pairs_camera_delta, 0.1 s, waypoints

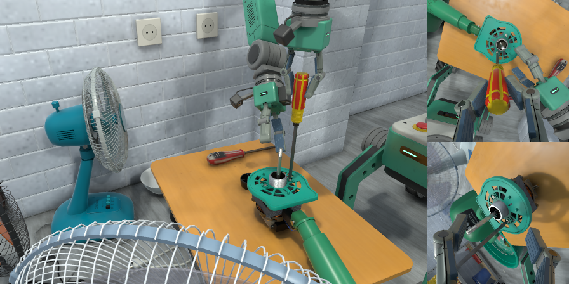R 134 5 804, 3 96 -29, 50 24 83, 81. L 169 -101 700, 0 88 47, -87 -24 44, 24. Base. Camera 788, 0 -89 -46

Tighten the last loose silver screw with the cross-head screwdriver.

R: position x=+0 y=+0 z=+0 rotation rx=+0.0 ry=-0.1 rz=+0.0 | L: position x=+0 y=+2 z=+1 rotation rx=+0.2 ry=+15.2 rz=+7.5 grip=-24 | base forward=+0 left=+0 turn_left=+0.0
